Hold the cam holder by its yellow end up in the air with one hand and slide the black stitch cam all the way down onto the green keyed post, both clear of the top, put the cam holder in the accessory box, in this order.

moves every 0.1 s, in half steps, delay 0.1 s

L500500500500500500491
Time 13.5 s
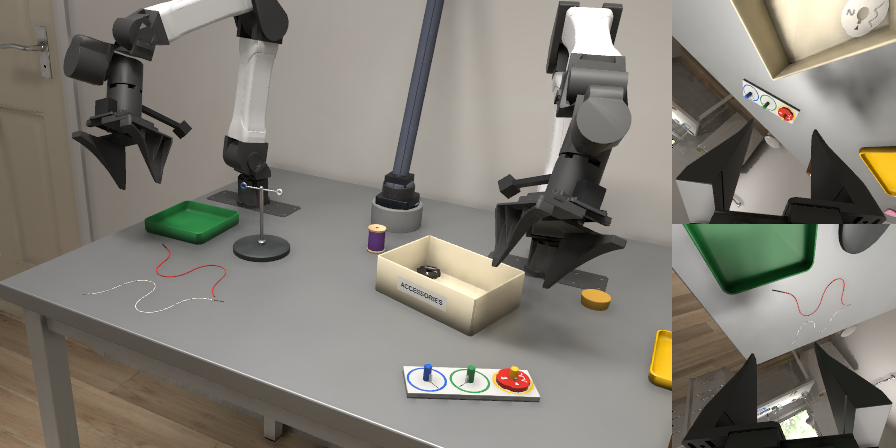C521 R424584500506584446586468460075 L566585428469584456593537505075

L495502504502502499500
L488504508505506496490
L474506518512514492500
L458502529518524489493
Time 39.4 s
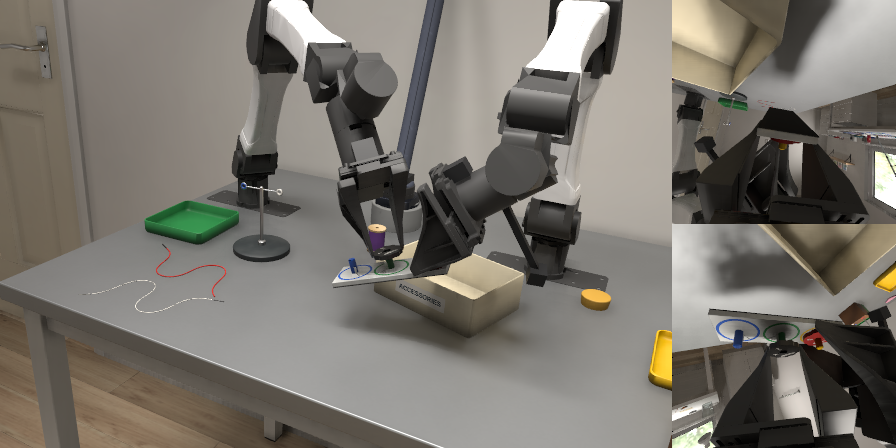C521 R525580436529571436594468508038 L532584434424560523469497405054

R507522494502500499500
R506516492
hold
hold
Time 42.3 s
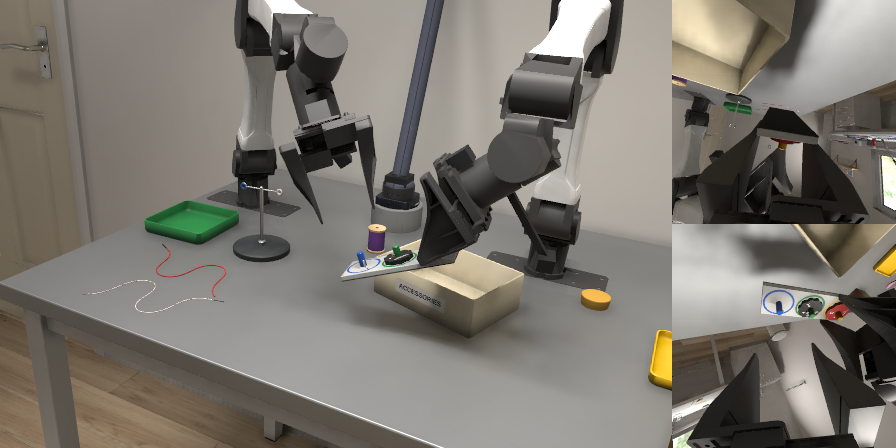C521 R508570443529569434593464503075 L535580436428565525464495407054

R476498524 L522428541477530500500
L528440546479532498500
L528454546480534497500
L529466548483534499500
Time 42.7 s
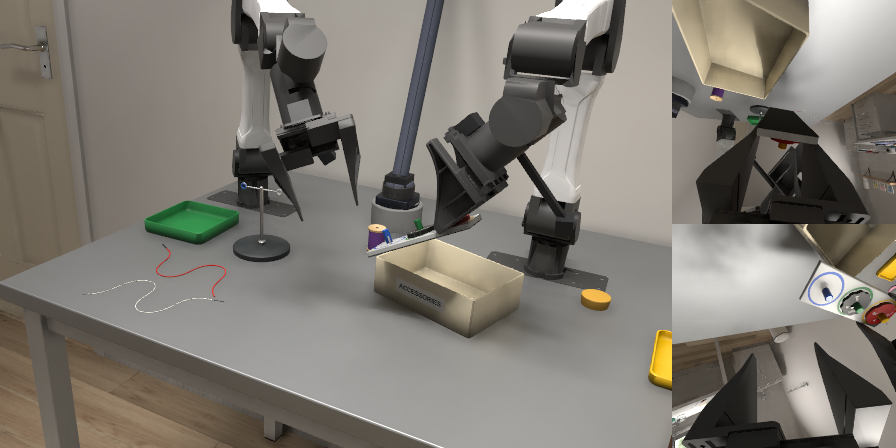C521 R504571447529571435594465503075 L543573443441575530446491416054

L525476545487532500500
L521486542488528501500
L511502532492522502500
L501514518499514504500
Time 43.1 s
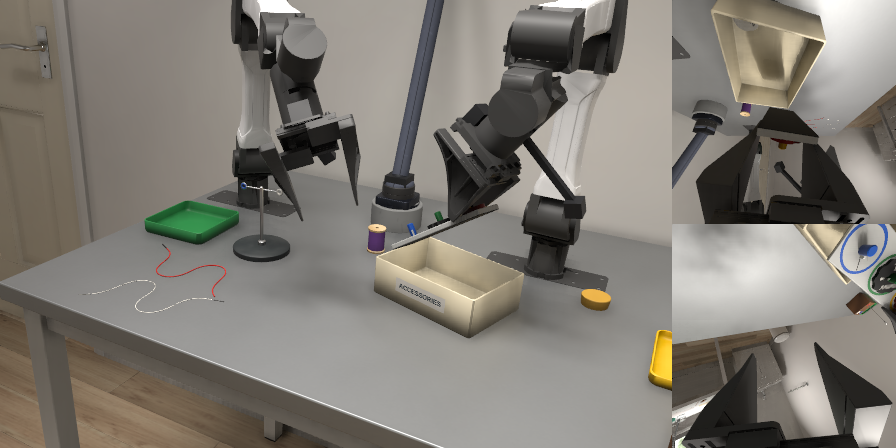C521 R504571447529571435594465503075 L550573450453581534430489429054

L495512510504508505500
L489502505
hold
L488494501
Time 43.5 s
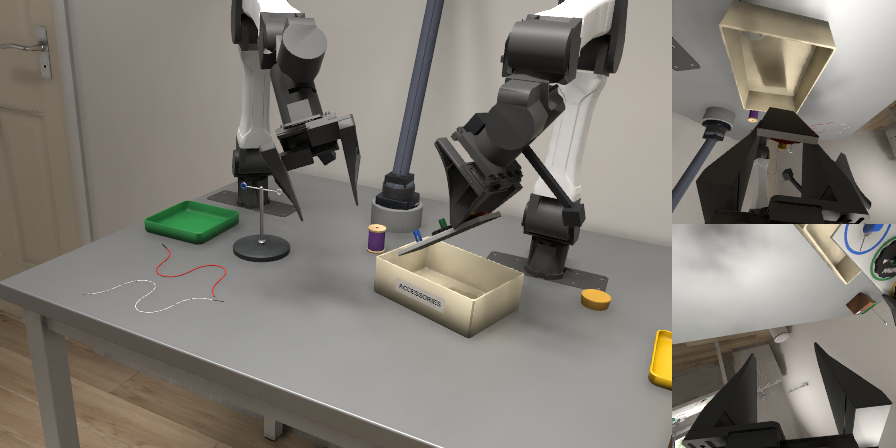C521 R504571447529571435594465503075 L551576452456582537427491432054

hold
L485500506502502508500
L480508510507500508500
L478524517510500507500
L475540522514500504500
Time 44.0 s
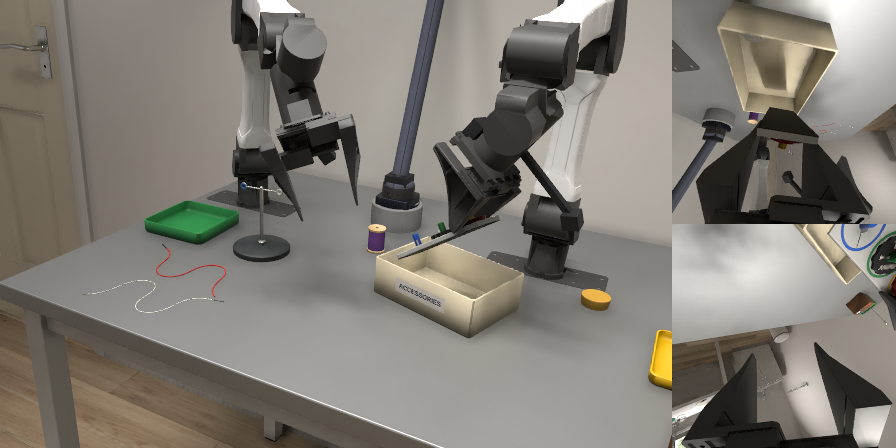C521 R504571447529571435594465503075 L550579452456582538427492432054

L476550526513500502500
L480552525509500502500
L487550518504500499500
L495544506498498494500
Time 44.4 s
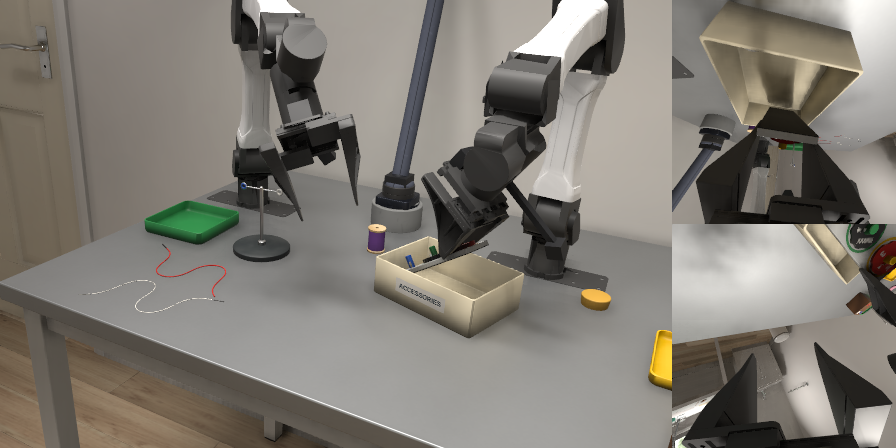C521 R504571447529571435594465503075 L549590455460582541426498432054

L504544493494498493500
L516554485491500490500
L524564481490500488500
L523564485493500490500
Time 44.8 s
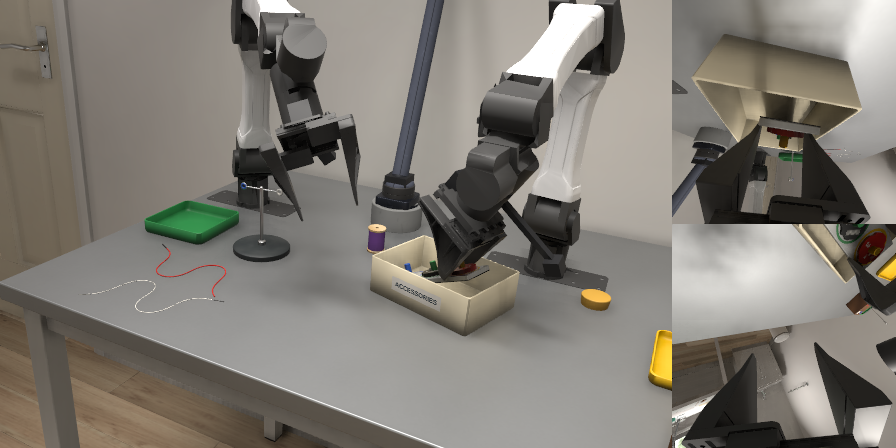C521 R504571447529571435594465503075 L550598454463585537427498432054

L518556491496500493500
L513548494
L509538495
L508528498499502496500
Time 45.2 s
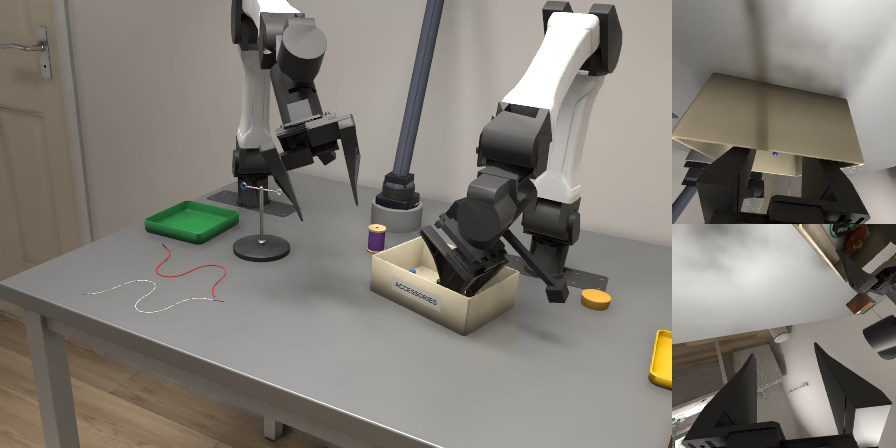C521 R504571447529571435594465503075 L552608452465587535428499431054

L508518498
hold
hold
L508516498499502496510
L508516498499502496508
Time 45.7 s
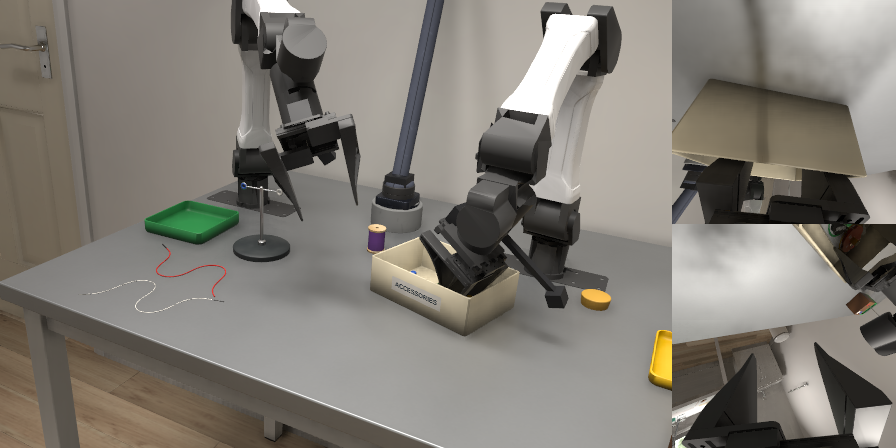C521 R504571447529571435594465503075 L552609452465587535428499431055

hold
hold
L505502496496502499500
L503480495494502502500
L500456492
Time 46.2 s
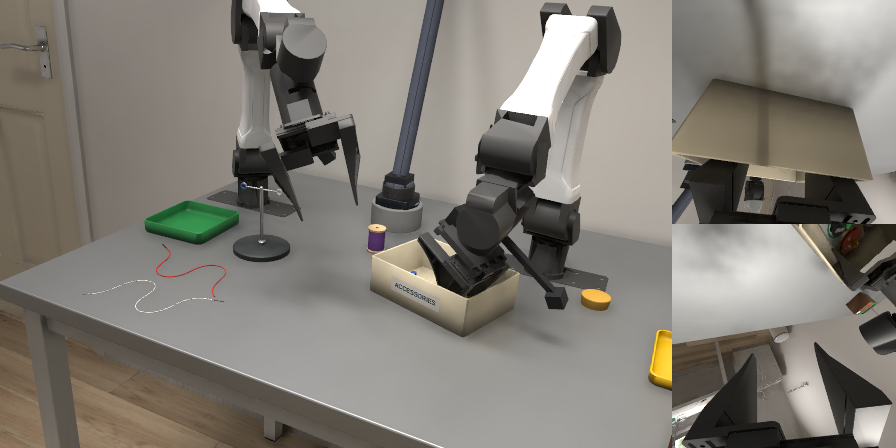C521 R504571447529571435594465503075 L553609452466587536427500431062

L498434492
L494418495494500502500
L495406504497500503500
L495400510
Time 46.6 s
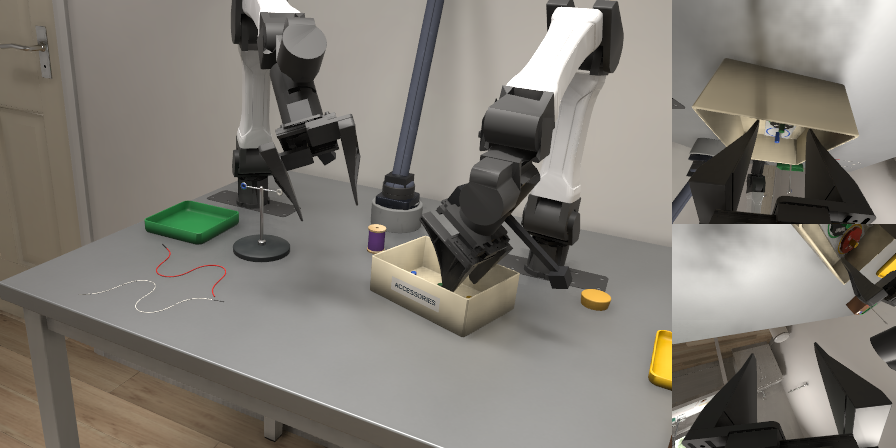C521 R504571447529571435594465503075 L552599452465587535427498431062

L494400514
L494414514
L497436511
L498460509
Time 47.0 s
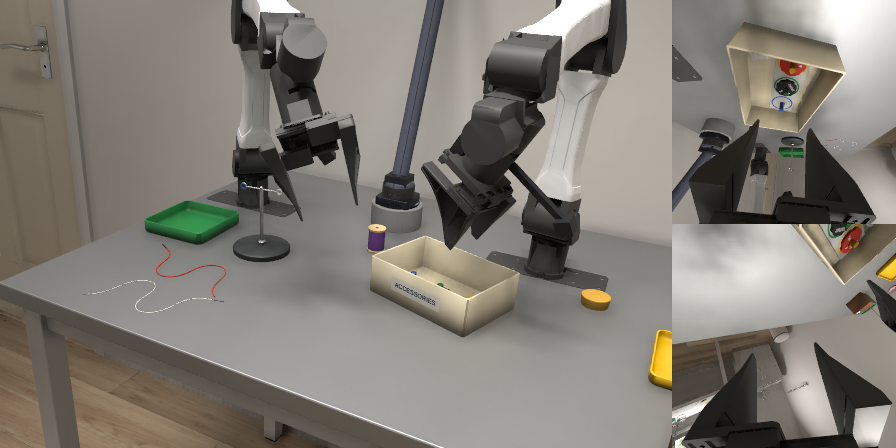C521 R504571447529571435594465503075 L551582454465587535427497432062

hold
L499486504
hold
hold
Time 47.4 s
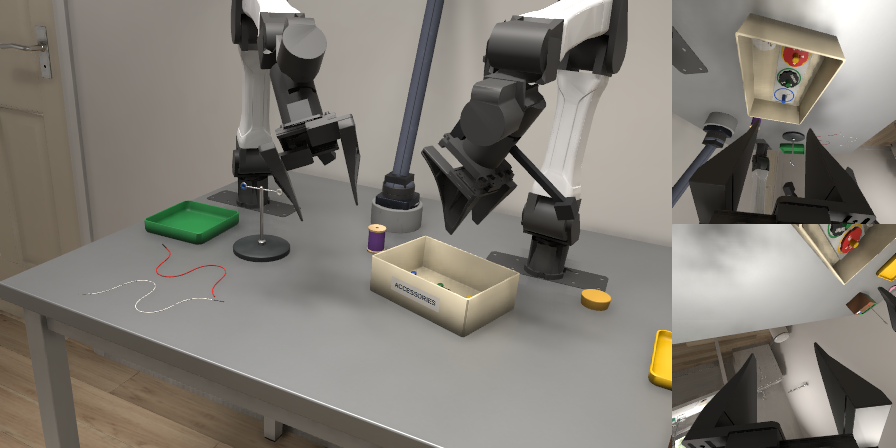C521 R504571447529571435594465503075 L551578454465587535427498432062

hold
hold
hold
hold
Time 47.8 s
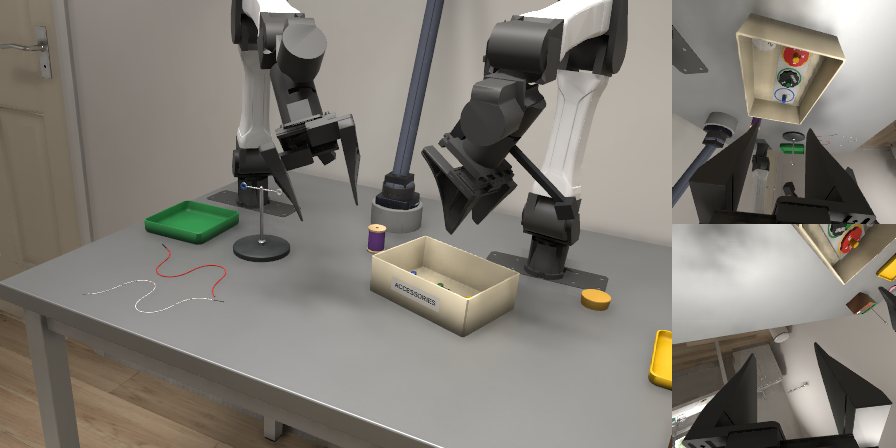C521 R504571447529571435594465503075 L551578454465587535427498432062

hold
hold
hold
hold
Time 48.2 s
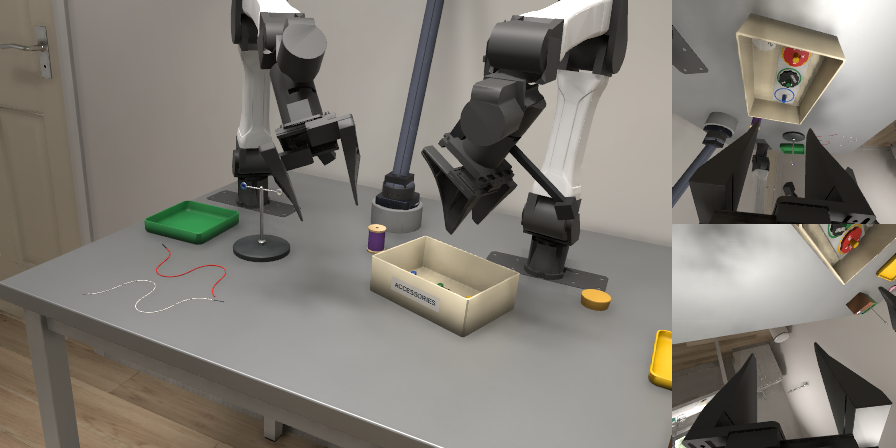C521 R504571447529571435594465503075 L551578454465587535427498432062

done
